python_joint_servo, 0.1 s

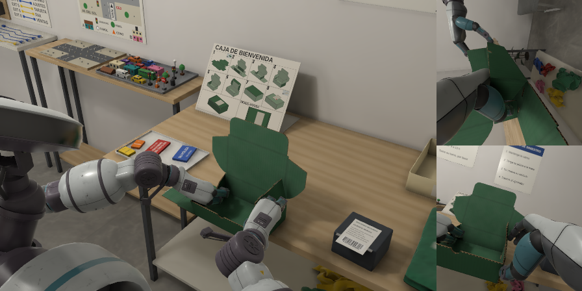R joints 56 47 -41 132 -4 -61 74, 707 -122 87, 57 28 -77, 82 -11 57, 71, tips 19 13 153, 30 104 155, 6 103 155. L joints 66 43 -42 112 49 -42 -61, 794 101 32, 83 -1 -56, 1 100 0, 0, tips 21 -50 152, 29 -68 154, 5 -67 153. Torso joints 366. Base. Camera -97 -578 898, 68 51 -52, 60 -80 -1
right.servo_j([0.978, 0.816, -0.712, 2.300, -0.068, -1.059, 1.296])
right.gripper.move(0.071)
right.move_thumb(0.019, 0.013, 0.153)
right.move_index(0.030, 0.104, 0.155)
right.move_middle(0.006, 0.103, 0.155)
left.servo_j([1.148, 0.744, -0.735, 1.959, 0.847, -0.731, -1.061])
left.gripper.move(0.000)
left.move_thumb(0.021, -0.050, 0.152)
left.move_index(0.029, -0.068, 0.154)
left.move_middle(0.005, -0.067, 0.153)
torso.move(0.366)
base.move(0.000, 0.000, 0.000)

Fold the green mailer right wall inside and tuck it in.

right.servo_j([1.003, 0.724, -0.754, 2.293, -0.161, -1.204, 1.288])
right.gripper.move(0.075)
right.move_thumb(0.021, 0.010, 0.153)
right.move_index(0.031, 0.107, 0.155)
right.move_middle(0.006, 0.104, 0.155)
left.servo_j([1.145, 0.742, -0.740, 1.951, 0.850, -0.729, -1.064])
left.move_thumb(0.030, -0.073, 0.143)
left.move_index(0.029, -0.054, 0.148)
left.move_middle(0.006, -0.060, 0.150)
